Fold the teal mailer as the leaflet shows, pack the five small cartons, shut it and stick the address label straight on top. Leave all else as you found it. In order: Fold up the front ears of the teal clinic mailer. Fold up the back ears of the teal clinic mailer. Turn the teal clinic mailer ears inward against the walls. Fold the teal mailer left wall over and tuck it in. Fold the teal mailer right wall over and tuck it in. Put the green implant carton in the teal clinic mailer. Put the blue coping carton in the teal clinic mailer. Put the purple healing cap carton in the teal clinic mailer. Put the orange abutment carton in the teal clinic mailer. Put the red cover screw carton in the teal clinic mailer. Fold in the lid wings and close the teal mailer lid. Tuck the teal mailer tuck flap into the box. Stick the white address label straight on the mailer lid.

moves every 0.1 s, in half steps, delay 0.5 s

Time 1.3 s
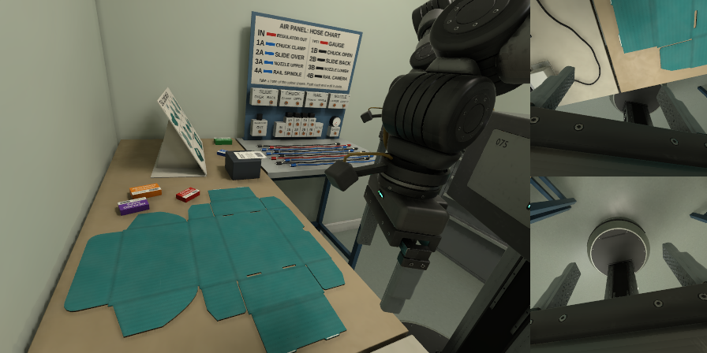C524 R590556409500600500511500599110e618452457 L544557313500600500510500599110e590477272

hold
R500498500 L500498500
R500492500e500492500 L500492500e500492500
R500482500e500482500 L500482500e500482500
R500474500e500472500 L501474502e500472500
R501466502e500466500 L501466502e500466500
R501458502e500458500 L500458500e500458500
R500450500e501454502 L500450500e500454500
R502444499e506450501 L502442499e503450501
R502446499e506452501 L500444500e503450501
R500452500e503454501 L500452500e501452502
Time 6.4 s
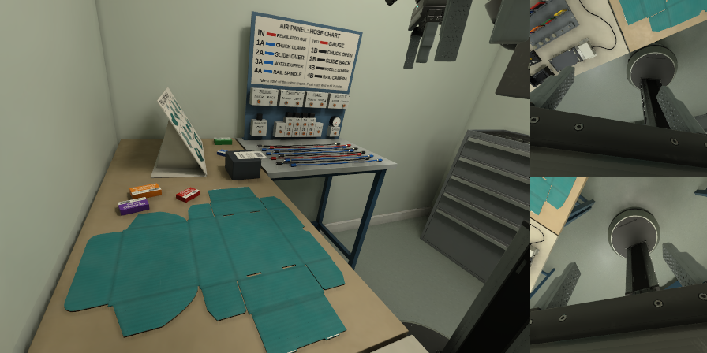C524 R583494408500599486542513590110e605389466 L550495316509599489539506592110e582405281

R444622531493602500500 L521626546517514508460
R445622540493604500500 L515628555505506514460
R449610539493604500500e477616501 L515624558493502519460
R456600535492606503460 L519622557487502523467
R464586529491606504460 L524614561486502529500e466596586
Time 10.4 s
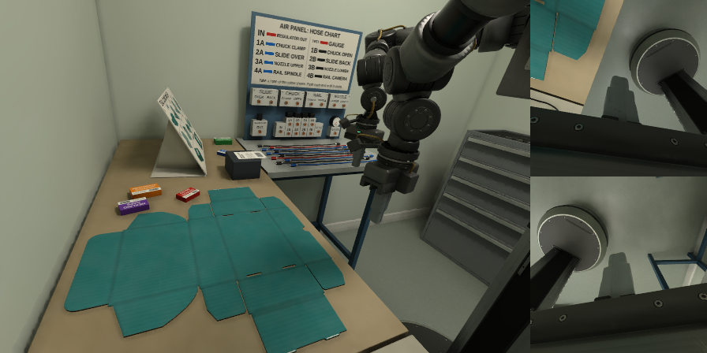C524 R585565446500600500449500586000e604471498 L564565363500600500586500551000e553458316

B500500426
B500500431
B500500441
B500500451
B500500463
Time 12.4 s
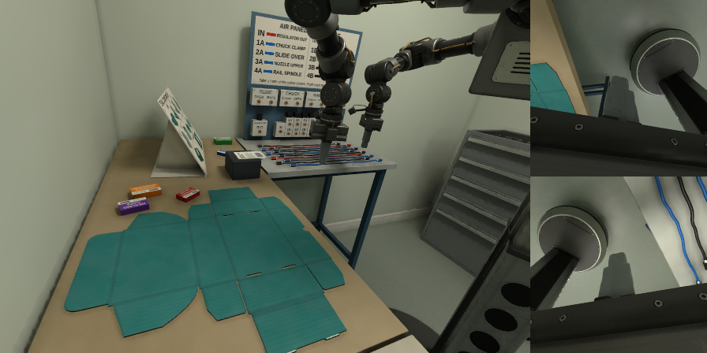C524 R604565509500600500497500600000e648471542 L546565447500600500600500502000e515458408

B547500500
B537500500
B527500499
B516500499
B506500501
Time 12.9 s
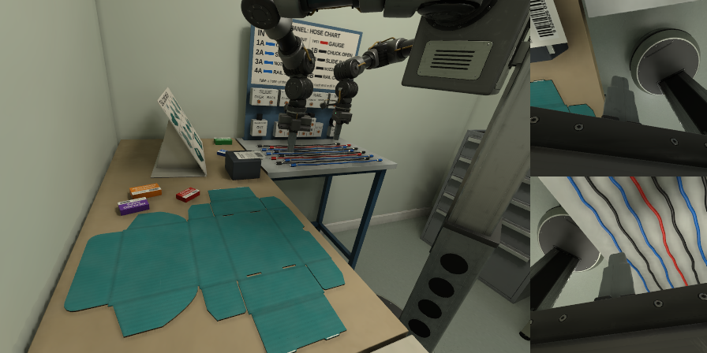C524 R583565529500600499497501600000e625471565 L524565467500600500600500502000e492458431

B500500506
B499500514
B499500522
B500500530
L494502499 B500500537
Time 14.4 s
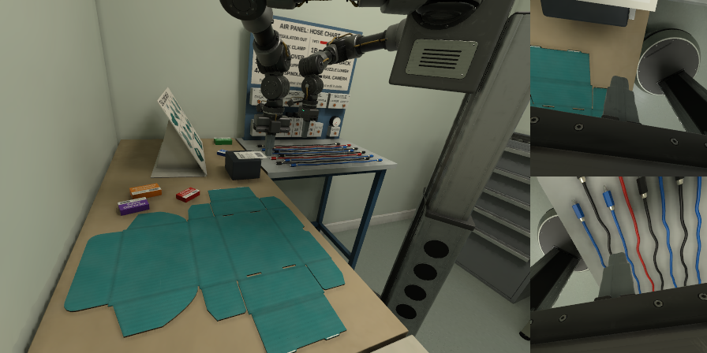C524 R544565517500600500468500595000e574471564 L507565441500600500595500532000e487458396

L502500499 B500500586
L502500499 B500500586
B500500585
B500500584
B500500583
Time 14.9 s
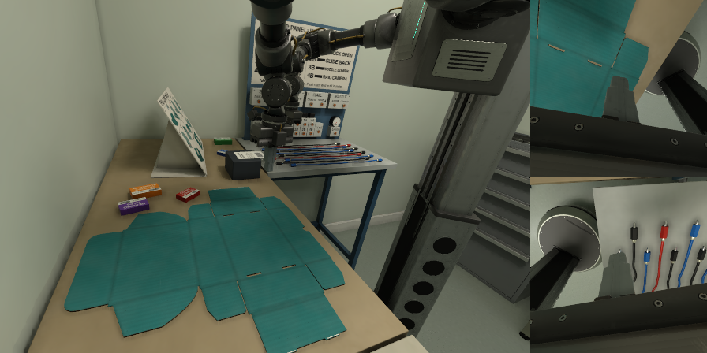C524 R522565489500600500441500581000e536471543 L509565406500600500581500559000e503458357

B500500579
B500500575
B500500572
B500500565
B500500560
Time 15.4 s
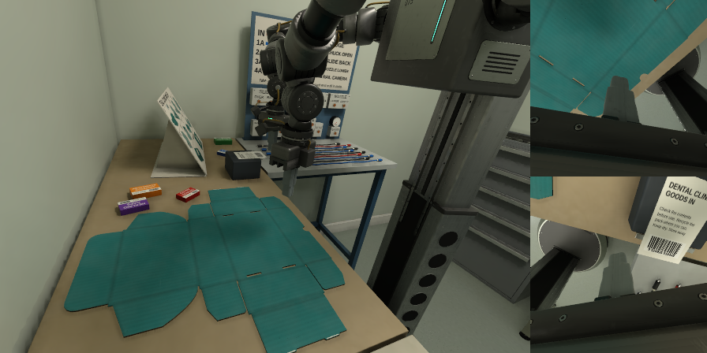C524 R509565455500600500419500559000e506471510 L523565371500600500559500581000e532458323

B500500555
B500500548
R499500503 L498500501 B500500540
B500500533
B500500526
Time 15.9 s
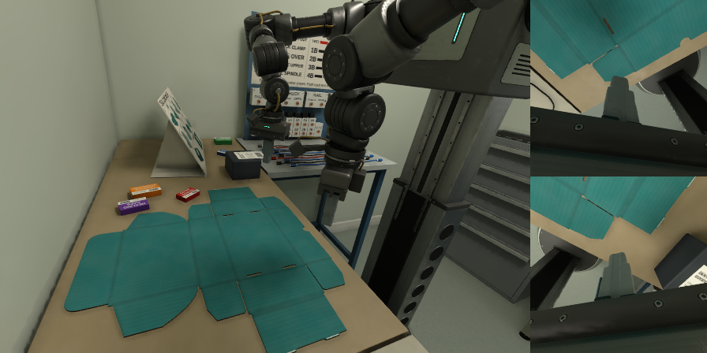C524 R507565425500600500407500537000e490471478 L541565347500600500537500593000e562458303

L499498503 B500500518
R499500503 L498498504 B500500509
hold
hold
hold
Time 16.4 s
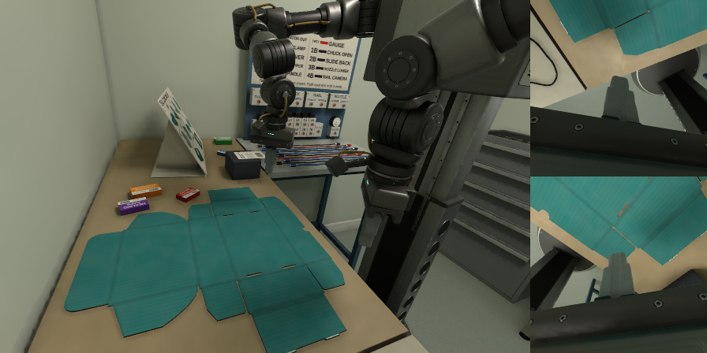C524 R509565408500600500403500522000e484471458 L554565336500600500523500597000e580458296

hold
hold
R499522527500506500500 L489524498500508500500
R496544558500514500500 L476550497500514500500
R496558580500518500500 L469566497500520500500
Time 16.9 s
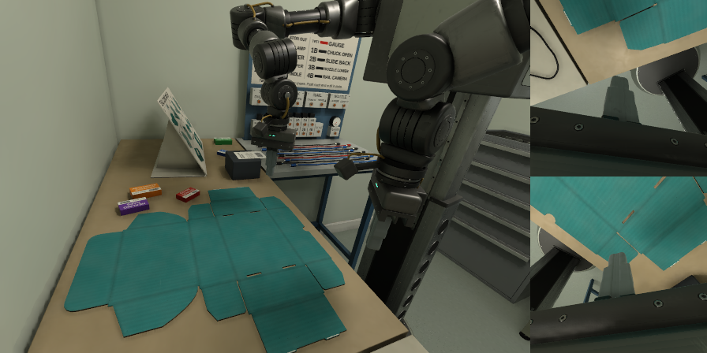C524 R509565407500600500402500522000e484471456 L554565336500600500522500598000e582458295

R492556578500518500500 L466564496500520500500e494558516
R494560574500516500500 L473566496500518500500e497562517
R498562564501516502500 L482568495498512501500
R500574546 L489572495498508501500
R501578526500506500500 L493568497
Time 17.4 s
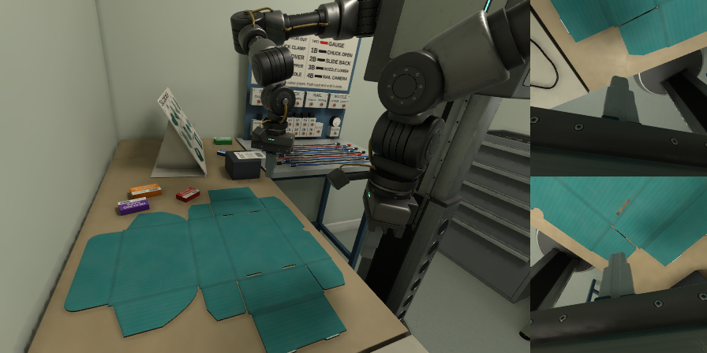C524 R508573418500600500405500530000e484476465 L550574335500600500531500595000e580464298

R499558513 L497546499
hold
hold
hold
hold
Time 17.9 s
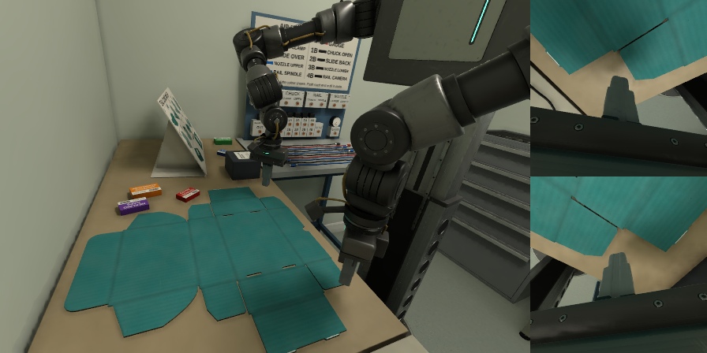C524 R508589430500600501408500539000e486487477 L546590334500600500539500592000e579478303

hold
R499502498 L500502500
R501508497e500500493 L502508499
R501512497 L502512499
R502512499 L502512499
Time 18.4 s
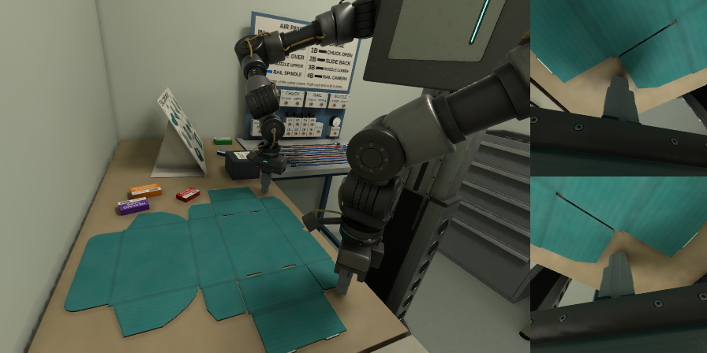C524 R508592430500600500408500539000e487489477 L546592334500600500539500592000e579480304

R502512499 L500512500
R500512500 L500512500
R500512500 L500512500
R500500500 L500500500
hold
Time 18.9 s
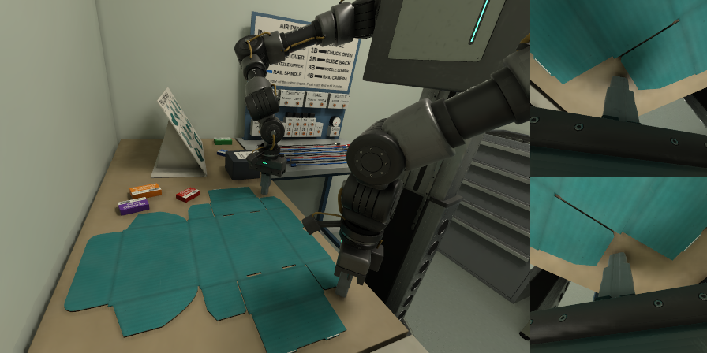C524 R508594430500600500408500539000e487490476 L546594334500600500539500592000e579482304

hold
hold
hold
hold
R503502491 L497500509
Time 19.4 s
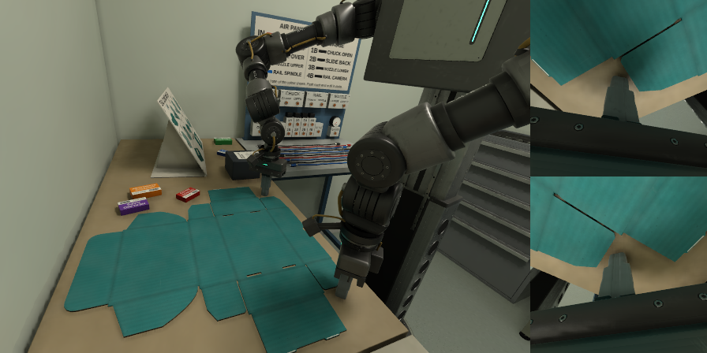C524 R508594430500600500408500539000e488490476 L546594334500600500539500592000e579482304

R505502482 L495502518
R507502481 L495500518
R504498492 L498498508
R503490491497498499500 L498488508
R505480489 L497478509
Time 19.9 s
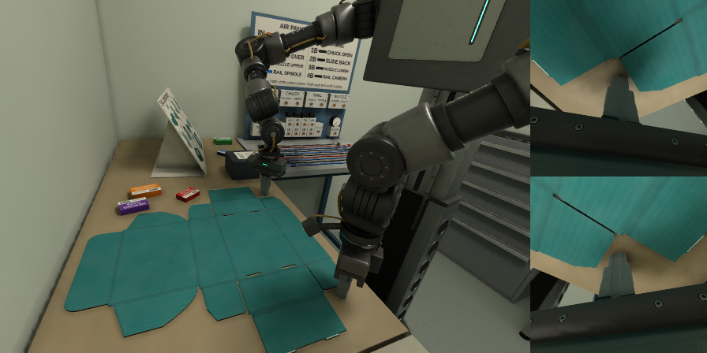C524 R508594429500600500408500539000e488490476 L546594335500600500539500592000e579482304

R505470487 L495468513
R506464484 L494464516
R508460480 L492462520
R509462477 L491466523
R505476487 L495478513
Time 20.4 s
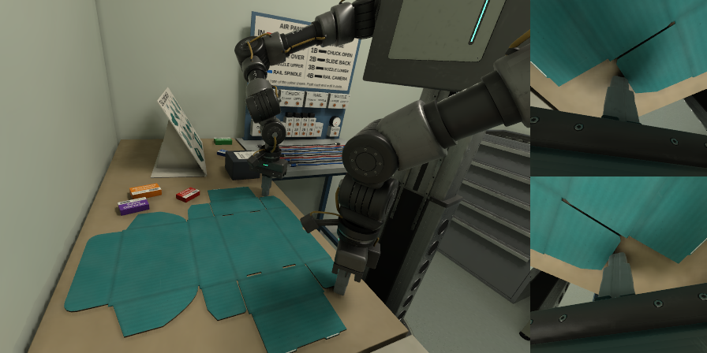C524 R508593428500600501408499538000e487490474 L546593336500600499539501592000e578481305

R500496500 L500496500
R493522514 L506522484
R490540524 L509540477e514520493
R492548520 L509548482e510526500
R497544507 L503542493e504524507
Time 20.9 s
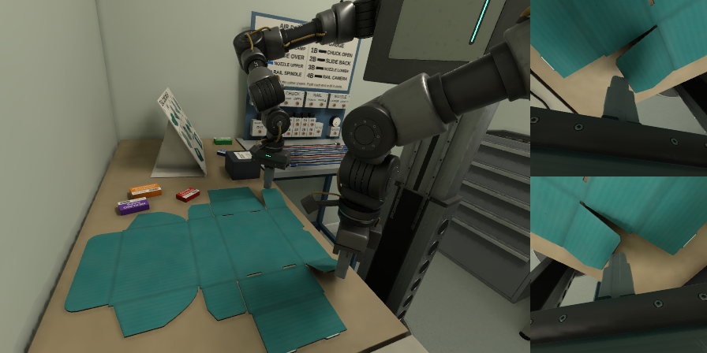C524 R509584425500600500408499538000e486485473 L545584338500600499539501592000e577476304

R502528496 L499528506
R505510489 L495510511501500502500
L495488513505500504500
L495470513512500507500
L489454527520500508500
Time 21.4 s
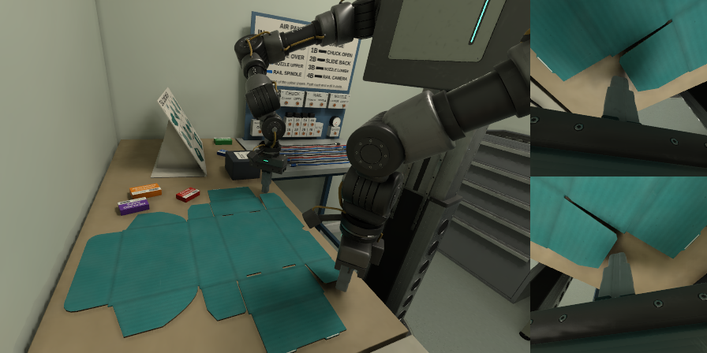C524 R508594429500600500408500538000e488490476 L546594335500600500539500592000e579481304

L483446543526500509500
L475448563523500509500
L469460576516500506500e482486512
L468486577507500503500
R499500498 L473512567499500498500
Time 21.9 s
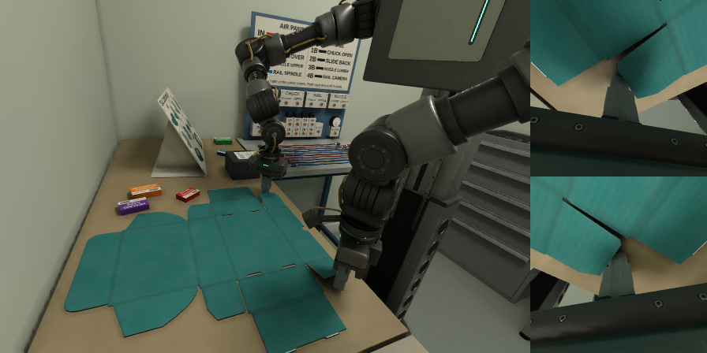C524 R508594428500600500408500538000e488491475 L545589338497600506539495592000e581480301

L478532556496500498500
R501498497 L481540547494500499500
R503486493496500498500 L488548532494500499500
R505472487489500495500e491480523 L492548520
R510456476480500492500e489472534 L497532509497500499500
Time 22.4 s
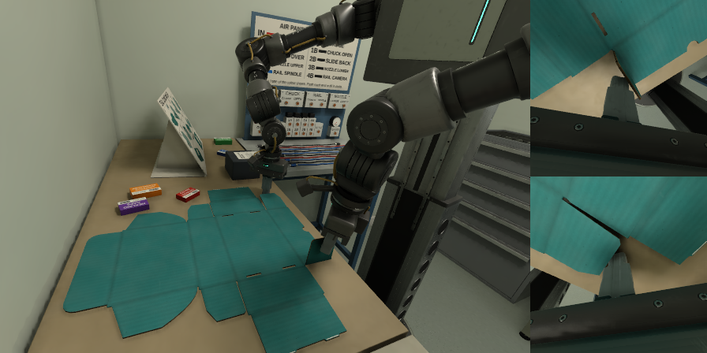C524 R508594428500600500408500538000e488491475 L538584355493598516539488591000e577479305

R516448463476500490500
R498508504504500502500 L500504500500500500510
L501502502500500500505
hold
L498500497
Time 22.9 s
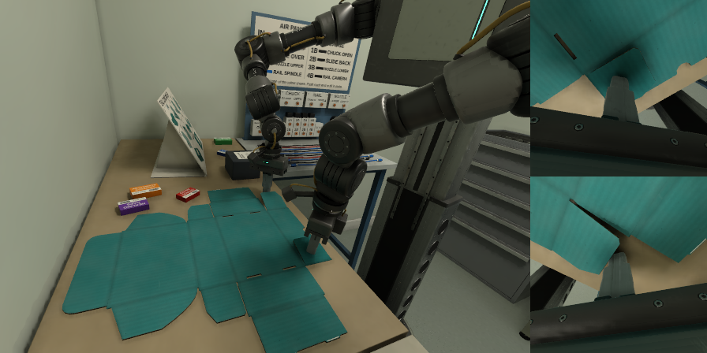C524 R509590425503600493408505538000e487488478 L536592361495599513539490592000e572486315

hold
R499502503
R499510503506502501500
R498520504511502505500
R499518498
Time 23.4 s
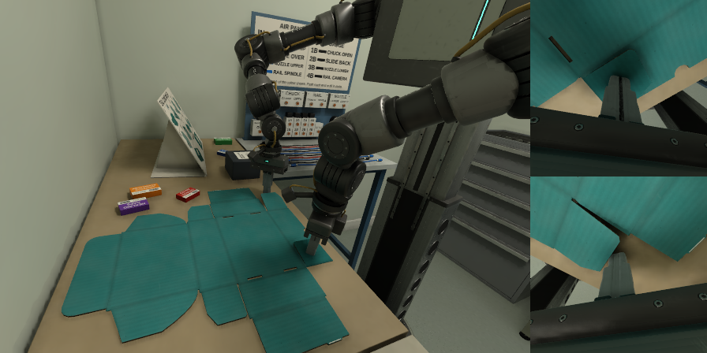C524 R509591426502600495408504538000e487489477 L536592361494599513539490592000e572486315

R501506494
R504490492496500498500
R507476488489500495500
R509460474482500491500
R516448460476500490500
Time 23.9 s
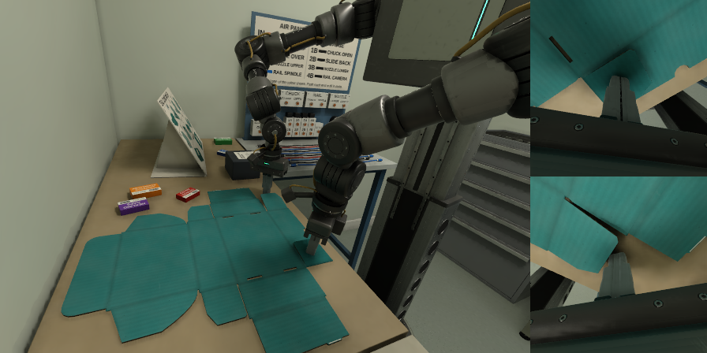C524 R509593426500600499408500539000e488491474 L535592361494599513539490592000e572486315

R523448441480500492500
R530460429487500495500
R530486427e502504438
R527514433500500500500e508514427
R522532444504500502500
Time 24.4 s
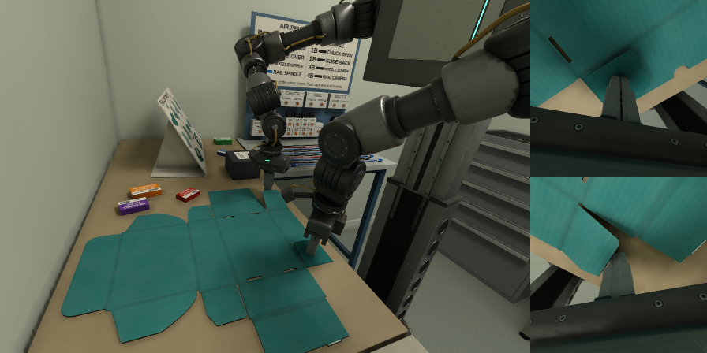C524 R511587421505599489408509538000e487488479 L535592361494599513539490592000e572486315

R520540455504500502500
R515542468504500502500
R509538482506500501500
R503526491507500503500
R502516496508500504500
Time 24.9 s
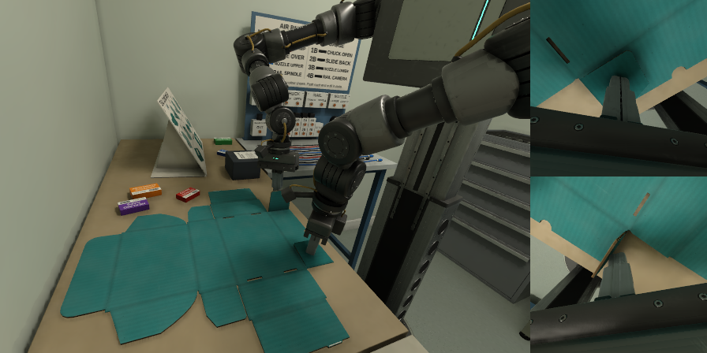C524 R517585404506599485408512538000e488489466 L536592361494599513539490592000e572486315

hold
L502496499
R498484501499500498500 L504466488499496503500
R498468504496500498500 L508432476498488508540
R497456507493500497500 L511420471495474518500
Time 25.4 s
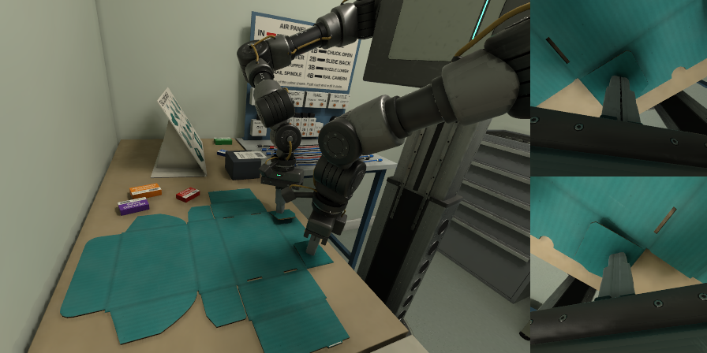C524 R519592400504599489408508538000e492494456 L536592361494599513539490592000e572486315

R498456508 L516430474492458524500e534466446
R495456513497500499500 L514448478493448529500e528480462
R492458517 L505462482494444531500e522498475
R490462521 L496480483497444528500e518516488
R486462522500502500500 L489490483502444528500e515524494
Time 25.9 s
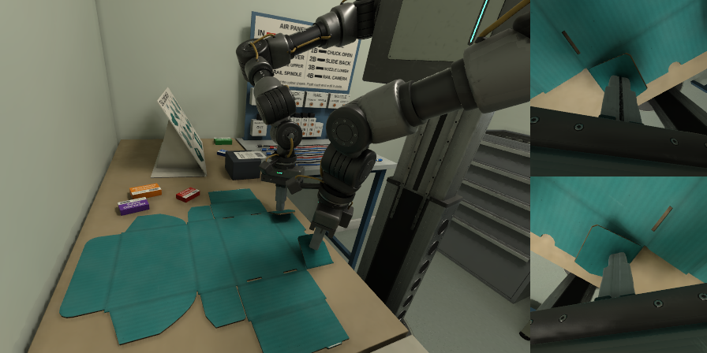C524 R519586401505599487408510538000e490492459 L537581357485598510529495596024e575480307

R483466521500504500500 L488500482505444525500
R477468520501506502500 L487506485507448524500e521548503
R471472517504510502500 L492520491504466517500e528558503
R463478513502516503500 L496534498e525550505
R458484509503518505500 L498542501
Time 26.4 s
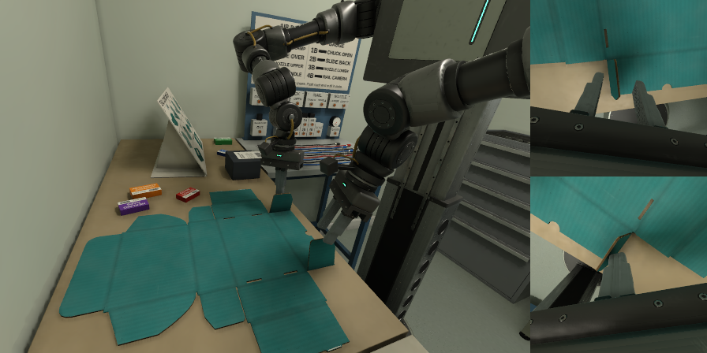C524 R516576406505599486408510539000e486485464 L537574352461592494482498598040e581480301

R460488508503518505500 L499540503500500500460
R472492505502512503500 L499526503
R488496503
hold
hold
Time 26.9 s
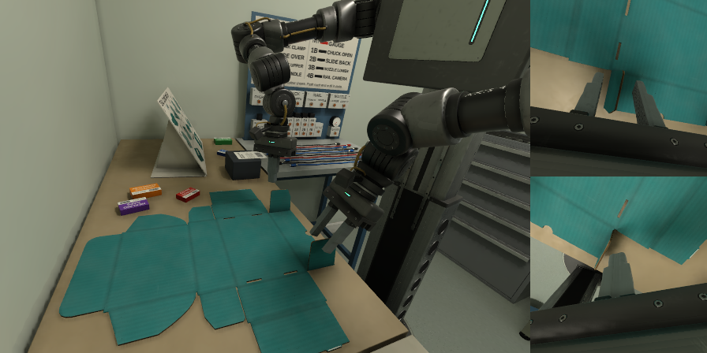C524 R509571409501599488412507548000e484480469 L536579351454588488463493593040e586491302

hold
R501500497 L500500500
R501500494500498500500 L505500497500498500500
R501500487500496500500 L510500493500496500500
R503500479500492500500 L518500488500492500500
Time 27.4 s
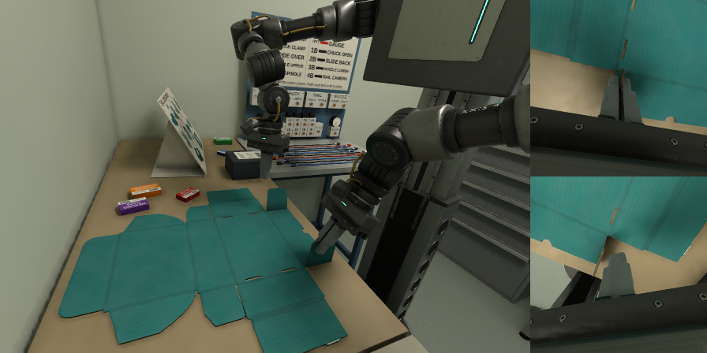C524 R506570410499599489415505552000e484478470 L535582351454588488463493592003e587493303

R504500473500490500500 L522500485500490500500
R503500476500492500500 L522500485500490500500
R502500482500494500500 L517500489500492500516
Le512510497
L502500499
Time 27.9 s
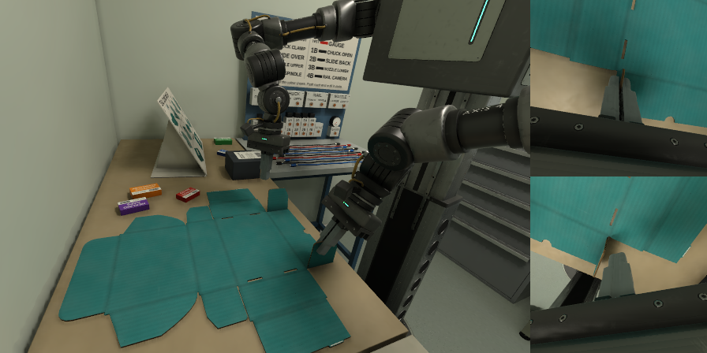C524 R506570408500599489414506550000e484478467 L537582350455588487460493592002e588494302

R500500500
R494502499498502501500 L498494497
R467510494496514505500e499500506 L492466484502502499500
R436520490492526510500e500504510 L479438466504502495482
R416526487492534513500 L458442444506504491500
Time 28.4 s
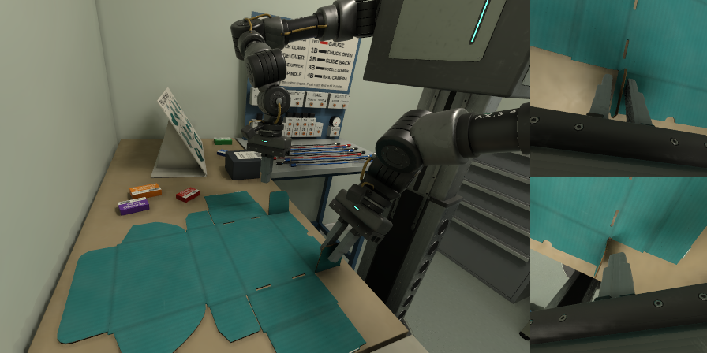C524 R506570404500599489411506546000e484478464 L540582347455588485456493589018e591496301

R413528489490536514500 L441470427507506486500
R412526487491536516500 L431498416504504488500e499462484
R412526487491536516500 L426514415502502492500e487474499
R413526486490536514500 L427526417497500495500
R413526489490536514500 L425532418495498496500
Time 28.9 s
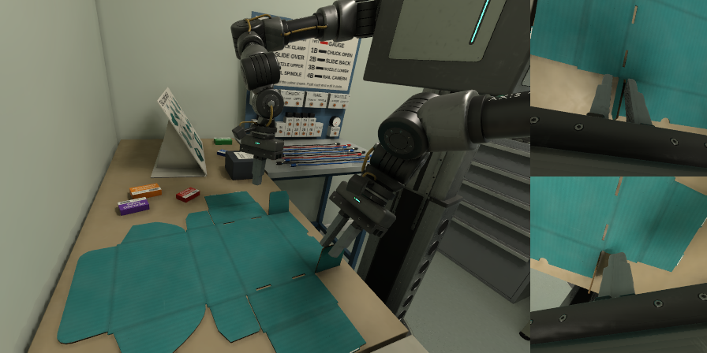C524 R494574402492599485420502560000e484479465 L535573340459590488457492590002e591488296

R415526488490536514500 L426536419493496497500
R417532488492532513500 L427540421493496497500
R430546489492524510500e514528474 L434556431493498497500
R447556490496516508500 L447568447
R471542493 L470550470
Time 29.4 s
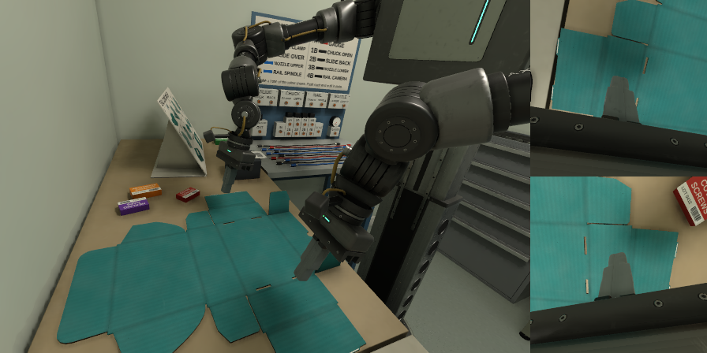C524 R474580399477596483440500580000e486484466 L519577321465593488457495590000e588484297

L489522488
hold
L504500502498498501500
hold
hold
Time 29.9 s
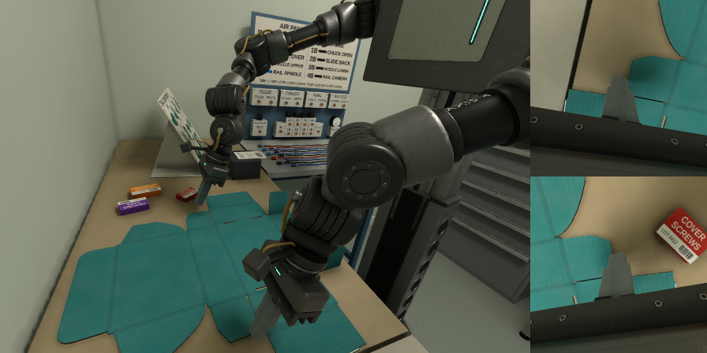C524 R459590397467593484456500590000e489491460 L504590306467593484456499590000e579491309

hold
hold
R498508504500502500500 L492508503500502500500
R496516508 L486516505500504500500
R496518508500502500500 L486518505
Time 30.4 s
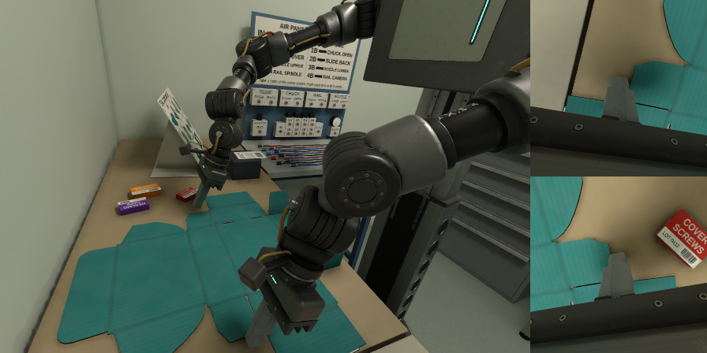C524 R459590397467593484455500590000e489491460 L504590306466593483455500589000e579492310

R497512502 L492512503
R501506497 L497506502
R503504493 L497502507
R507504488 L495502511
R509504484 L493502514
